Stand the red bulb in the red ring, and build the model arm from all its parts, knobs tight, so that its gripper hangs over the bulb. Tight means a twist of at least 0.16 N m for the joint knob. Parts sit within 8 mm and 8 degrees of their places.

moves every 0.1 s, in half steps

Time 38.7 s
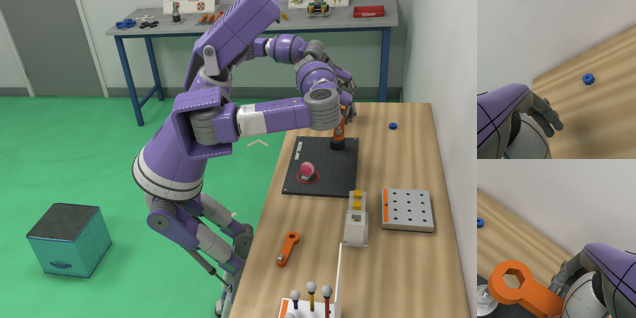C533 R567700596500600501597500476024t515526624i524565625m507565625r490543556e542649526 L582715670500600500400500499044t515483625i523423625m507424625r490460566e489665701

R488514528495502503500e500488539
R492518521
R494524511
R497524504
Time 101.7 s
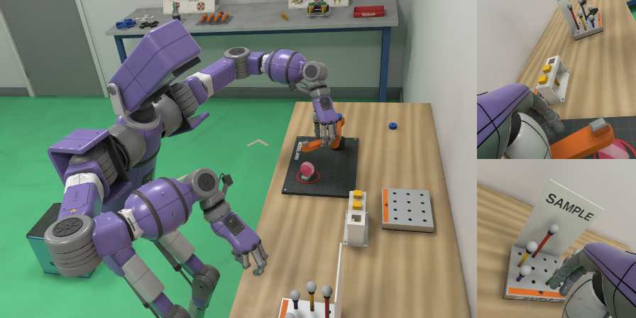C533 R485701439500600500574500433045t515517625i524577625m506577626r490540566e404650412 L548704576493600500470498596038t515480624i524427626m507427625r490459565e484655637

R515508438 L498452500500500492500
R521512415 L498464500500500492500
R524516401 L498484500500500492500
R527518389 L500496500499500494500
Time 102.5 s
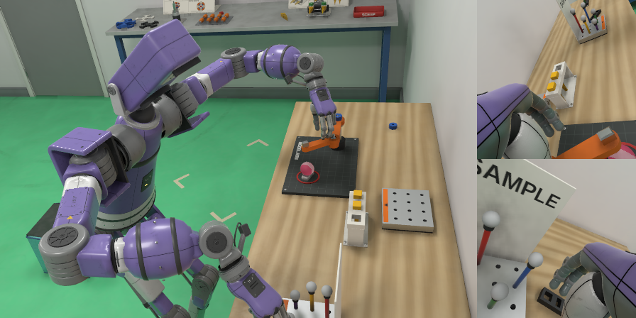C533 R494708400499600501574501433045t515517625i524577625m506577626r490540566e401655411 L548697576500600499470501595044t515483624i524424626m507423625r490460565e481656638

R527548397
R525558409
R519566426e539522508
R512562453
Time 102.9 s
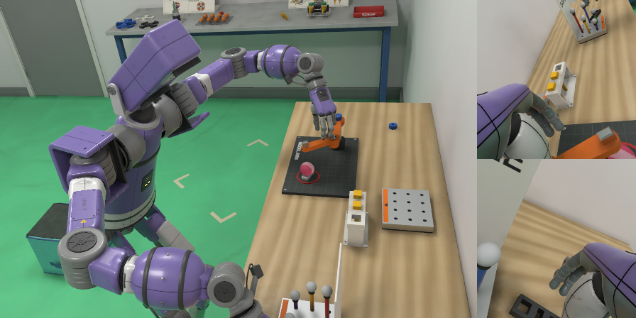C533 R499720382499600501574501433045t515517625i524577625m506577626r490540566e408659413 L548697576500600500470500595044t515483624i524424626m507423625r490460565e481656638

R507550477
R503530495
R502510498
hold
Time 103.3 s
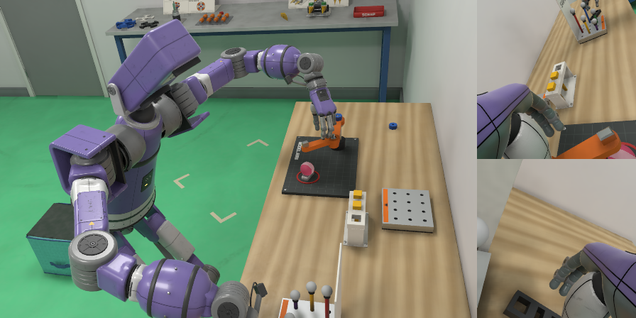C533 R500727378500600500574500433045t515517625i524577625m506577626r490540566e410662413 L548697576500600500470500595044t515483624i524424626m507423625r490460565e481656638

hold
hold
R500512498
R503526496498496498500
R502542498
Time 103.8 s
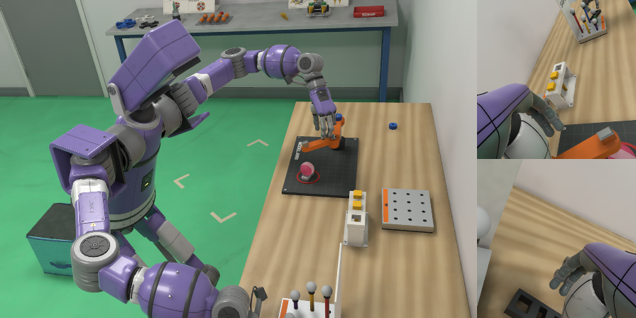C533 R500730378501600499575499434045t515517625i524577625m506577626r490540566e411663414 L548697576500600500470500595044t515483624i524424626m507423625r490460565e481656638

R500548498500498500500t500503500i500497500m500497500
R500548500t500506500i500495500m500495500
R500540500i500495500m500495500
R500522500t500505500i500494500m500495500
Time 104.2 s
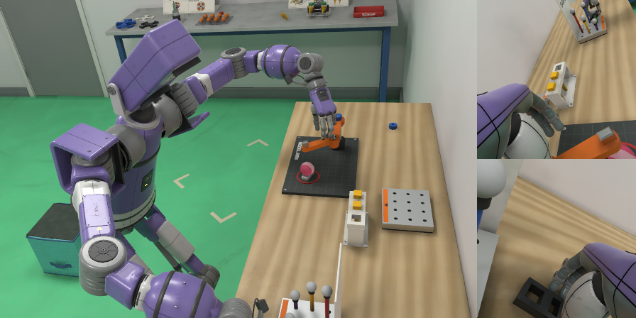C533 R500738378500600500576500434036t515521625i524573625m506573626r490540566e413668415 L548697576500600500470500595044t515483624i524424626m507423625r490460565e481656638

R498510500t500504500i500494500m500495500
Rt500504500i500494500m500495500
R500500500t500505500i500494500m500494500
Rt500505499i499497499m500498499
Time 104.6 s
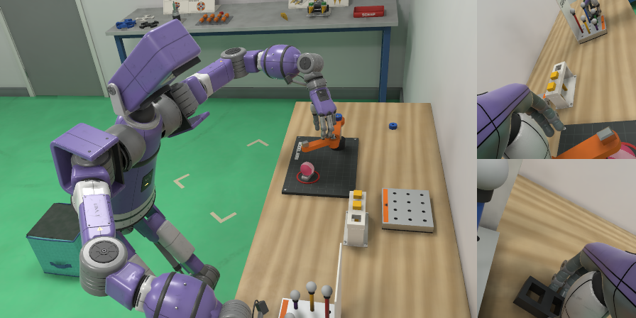C533 R500739378500600500575500434029t515523625i524567626m506568626r490540566e413668415 L548697576500600500470500595044t515483624i524424626m507423625r490460565e481656638

Rt501515496i499494498m500494497r500500498
Rt502525492i498490496m500490495r500500497
Rt502526491i498487496m500488495
Rt502526491i498486496m499487495r500500497
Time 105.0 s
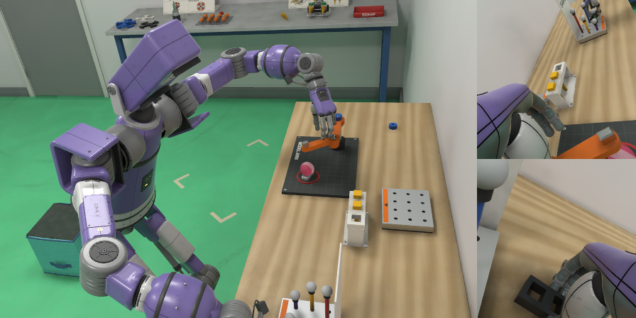C533 R500740378500600500575500434026t515526624i524567625m507568625r490541563e413668415 L548697576500600500470500595044t515483624i524424626m507423625r490460565e481656638

Rt502525492r500500497
R500496500 L500498498
R500484500r500501497 L507494495500494500500
R500466500 L516488493500488500500
